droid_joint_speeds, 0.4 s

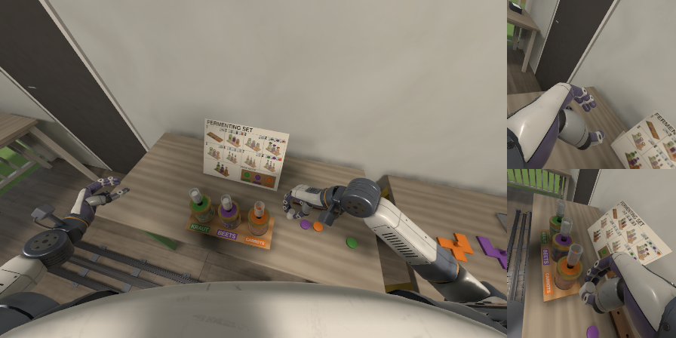R joints 3 47 -23 135 54 -68 14, 360 -130 236, -14 22 -97, 78 63 3, 17, tips 15 30 124, 24 62 125, 6 64 125, -10 42 59, -22 40 54. L joints -54 54 27 115 131 8 6, 438 460 275, 75 -57 -34, -60 -80 0, 45, tips 15 -17 125, 23 -77 125, 6 -76 125, -10 -40 66, -22 -39 60. Torso joints 915. Base. Head 0 52. Camera 125 0 769, 62 0 -79, 0 -100 0

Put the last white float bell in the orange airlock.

[0.67, -0.61, -0.45, -0.18, -0.15, -0.51, 0.15, 0.98, 0.000, 0.000, 0.000, 0.000, 0.000, 0.000, 0.000, 0.000, 0.000, 0.000, 0.000, 0.000, 0.000, 0.000, 0.000, 0.00, 0.00, 0.00, 0.00, 0.00, 0.00, 0.00, 0.54, 0.000, 0.000, 0.000, 0.000, 0.000, 0.000, 0.000, 0.000, 0.000, 0.000, 0.000, 0.000, 0.000, 0.000, 0.000, 0.001, 0.000, 0.000, 0.000, 0.00, 0.00]
